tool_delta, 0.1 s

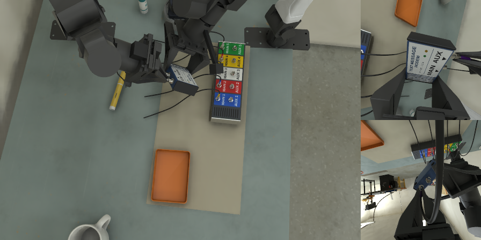R -46 703 309, 84 54 -6, 8 -1 100, 7. L -15 763 351, -52 78 -35, -84 -54 5, 60. Camera 929, -1 96 29, 100 1 0

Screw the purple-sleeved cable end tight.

R500501500501500551493 L500500500500500500490
